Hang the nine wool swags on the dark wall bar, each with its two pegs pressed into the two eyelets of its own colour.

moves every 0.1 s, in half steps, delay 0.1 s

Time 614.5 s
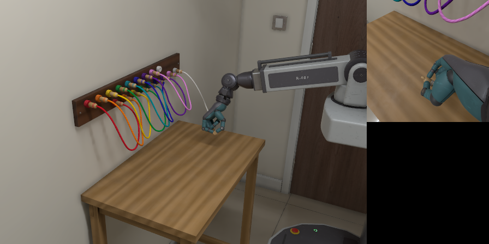C526 R536685604521582447406532512000t517535606i520558604m507533570r492529564l483532556e575630622

R508548499502456534500
R506548499506462528500
R504546500506472519500
R503540501504480509500
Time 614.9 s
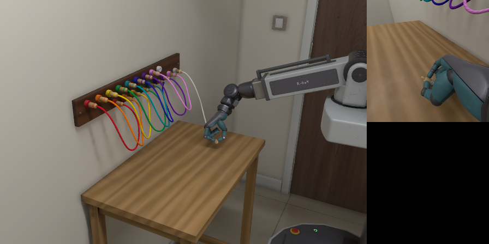C526 R537696604517588455402509481000t517535606i520558604m507533570r492529564l483532556e578643627

R501524502502490504500
hold
hold
hold
Rt500510494i501492495r500500499
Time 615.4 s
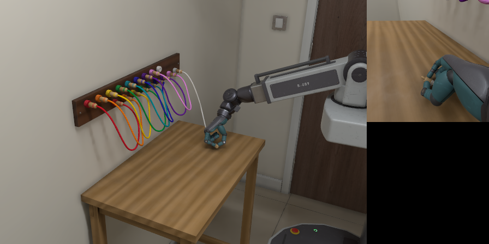C526 R537699604517588457403507477000t517535606i520558604m507533570r492529564l483532556e577646627

Rt500501500i500499500r500500499l500500501
R500498500501500502500t500499500i500501500r499500500l499500500
R500496500r499500500l501500500
R498488501t500498500i500502500r500500499l501500500
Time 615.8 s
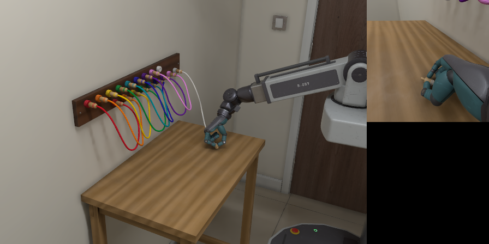C526 R537699604516589457403507477000t517534606i519558604m507533570r492529564l482531556e578645627

R499478503t501499499m500501506r500500504l501499504
R499456503t501496499i499505501m500501511r500501507l500500509
R499434503t500494500i498508501m500502511r500501505l499501510
R498422501t500493500i498509501m499502509r500500503l499501508
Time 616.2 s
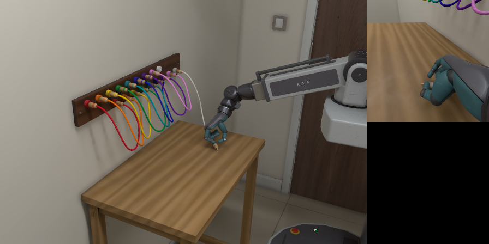C526 R537694604516589457403507477000t518533605i519561604m507533576r492529568l483531560e578641627

R500424500m499501503r499501503l500501504
R500450500t500498499m500501503
R499482503m500501503r500501503l501501502
Rr500501503l500501502
